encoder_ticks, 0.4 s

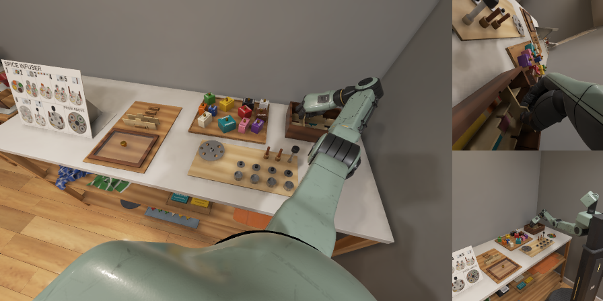R joints 5 69 31 49 -96 -123, 843 102 77, 42 25 -87, -43 90 5, 4, tips 20 44 148, 31 67 150, 8 66 150, -13 43 77. Torso joints 470. Base. Head 35 52. Camera 93 43 624, 51 35 -78, 57 -82 0
2100,2838,2397,2601,960,654,4,20,44,148,31,67,150,8,66,150,-13,43,77,470,0,0,2048,2441,2634

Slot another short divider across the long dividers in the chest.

2070,2810,2582,2601,893,829,16,20,39,149,31,73,150,8,74,150,-13,48,79,470,0,0,2048,2439,2635
